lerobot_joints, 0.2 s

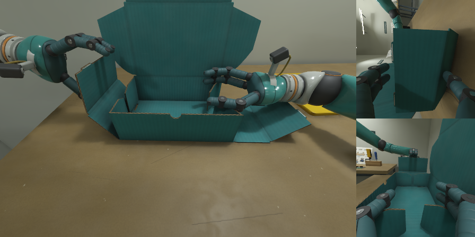R joints 35 39 -29 78 136 -62 -11, 476 -77 88, 7 100 -3, 99 -7 10, 78, tips 0 -48 146, 12 46 147, -12 47 147. L joints 45 58 -41 80 141 -67 -91, 478 161 114, -3 -95 -30, 0 30 -96, 103, tips 0 62 146, 12 -58 147, -12 -58 147. Torso joints 474. Base. Head 0 40. Camera 191 1 235, 77 0 -64, 0 -100 0
{"right_j1.pos": 34.9, "right_j2.pos": 38.8, "right_j3.pos": -29.1, "right_j4.pos": 78.1, "right_j5.pos": 136.1, "right_j6.pos": -61.7, "right_j7.pos": -11.2, "right_grip.pos": 62, "right_thumb_x.pos": 0.0, "right_thumb_y.pos": -48.4, "right_thumb_z.pos": 145.5, "right_index_x.pos": 11.5, "right_index_y.pos": 46.4, "right_index_z.pos": 146.6, "right_middle_x.pos": -11.5, "right_middle_y.pos": 46.9, "right_middle_z.pos": 146.6, "left_j1.pos": 45.3, "left_j2.pos": 57.6, "left_j3.pos": -40.5, "left_j4.pos": 79.6, "left_j5.pos": 141.2, "left_j6.pos": -66.9, "left_j7.pos": -91.0, "left_grip.pos": 81, "left_thumb_x.pos": 0.0, "left_thumb_y.pos": 61.7, "left_thumb_z.pos": 145.6, "left_index_x.pos": 11.5, "left_index_y.pos": -58.0, "left_index_z.pos": 146.8, "left_middle_x.pos": -11.5, "left_middle_y.pos": -58.0, "left_middle_z.pos": 147.0, "t1.pos": 473.5, "forward.pos": 0.0, "left.pos": 0.0, "turn_left.pos": 0.0, "pan.pos": 0.0, "tilt.pos": 40.1}

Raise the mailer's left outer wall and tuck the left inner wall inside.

{"right_j1.pos": 34.3, "right_j2.pos": 37.7, "right_j3.pos": -28.9, "right_j4.pos": 75.9, "right_j5.pos": 136.4, "right_j6.pos": -63.2, "right_j7.pos": -13.2, "right_grip.pos": 64, "right_thumb_x.pos": 0.0, "right_thumb_y.pos": -51.2, "right_thumb_z.pos": 144.8, "right_index_x.pos": 11.5, "right_index_y.pos": 46.2, "right_index_z.pos": 146.6, "right_middle_x.pos": -11.5, "right_middle_y.pos": 44.9, "right_middle_z.pos": 146.6, "left_j1.pos": 43.2, "left_j2.pos": 53.6, "left_j3.pos": -36.8, "left_j4.pos": 77.9, "left_j5.pos": 143.2, "left_j6.pos": -68.3, "left_j7.pos": -93.1, "left_grip.pos": 77, "left_thumb_x.pos": 0.0, "left_thumb_y.pos": 57.7, "left_thumb_z.pos": 145.6, "left_index_x.pos": 11.5, "left_index_y.pos": -55.0, "left_index_z.pos": 146.8, "left_middle_x.pos": -11.5, "left_middle_y.pos": -55.0, "left_middle_z.pos": 147.0, "t1.pos": 472.3, "forward.pos": 0.0, "left.pos": 0.0, "turn_left.pos": 0.0, "pan.pos": -0.1, "tilt.pos": 40.1}
